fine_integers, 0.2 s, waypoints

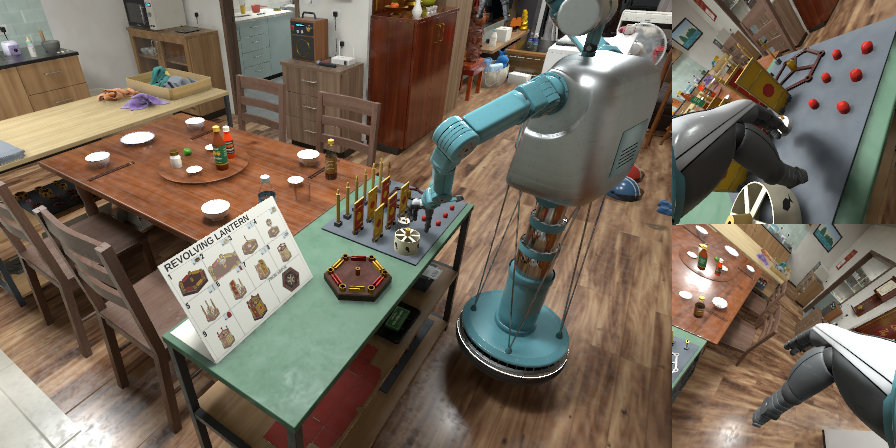R 460 -109 691, 0 0 -100, 100 0 0, 96, tips 15 -12 123, 21 106 124, 4 106 125. L 283 386 60, 0 0 -100, -97 23 0, 64, tips 15 -7 125, 21 -86 126, 4 -86 125. Base. Camera -550 1433 927, 65 -51 -55, -62 -79 0
45994,-10856,69074,-22185,-22208,27,9600,1502,-1200,12308,2122,10562,12426,404,10632,12533,28309,38628,6045,19484,-24627,62,6395,1521,-741,12460,2106,-8645,12567,421,-8627,12530,0,0,0

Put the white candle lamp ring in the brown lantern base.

45977,-10867,69082,-22185,-22208,24,9600,1500,-1198,12309,2123,10560,12426,403,10630,12534,28654,38489,6846,21003,-23450,598,6377,1543,-780,12450,2104,-8721,12561,419,-8676,12531,-15,20,0
